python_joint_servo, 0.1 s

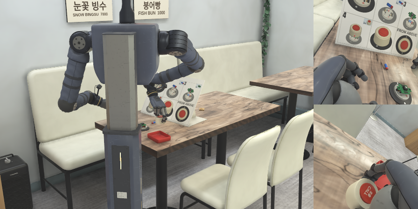R joints 64 20 -106 91 86 -96 -142, 345 -120 70, 0 0 -100, -77 -63 0, 52, tips 14 13 124, 24 80 125, 7 80 126, -10 43 56, -22 42 51. L joints -2 19 -3 88 82 -71 -18, 405 130 80, -36 -74 -57, -90 43 1, 27, tips 15 -18 124, 15 -76 126, 6 -44 74, -10 -40 66, -21 -39 60. Torso joints 779. Base. Camera -1525 -337 713, 95 12 -28, 13 -99 -1
right.servo_j([1.113, 0.343, -1.856, 1.585, 1.506, -1.675, -2.486])
right.gripper.move(0.052)
right.move_thumb(0.014, 0.013, 0.124)
right.move_index(0.024, 0.080, 0.125)
right.move_middle(0.007, 0.080, 0.126)
right.move_ring(-0.010, 0.043, 0.056)
right.move_little(-0.022, 0.042, 0.051)
left.servo_j([-0.043, 0.330, -0.047, 1.538, 1.423, -1.238, -0.320])
left.gripper.move(0.027)
left.move_thumb(0.015, -0.018, 0.124)
left.move_index(0.015, -0.076, 0.126)
left.move_middle(0.006, -0.044, 0.074)
left.move_ring(-0.010, -0.040, 0.066)
left.move_little(-0.021, -0.039, 0.060)
torso.move(0.779)
base.move(0.000, 0.000, 0.000)

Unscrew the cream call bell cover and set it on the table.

right.servo_j([1.062, 0.348, -1.865, 1.508, 1.478, -1.624, -2.508])
right.gripper.move(0.037)
right.move_thumb(0.017, 0.043, 0.118)
right.move_index(0.023, 0.066, 0.123)
right.move_middle(0.006, 0.065, 0.122)
right.move_ring(-0.010, 0.042, 0.056)
right.move_little(-0.021, 0.041, 0.052)
left.servo_j([-0.043, 0.330, -0.047, 1.537, 1.423, -1.239, -0.321])
left.move_little(-0.021, -0.038, 0.059)
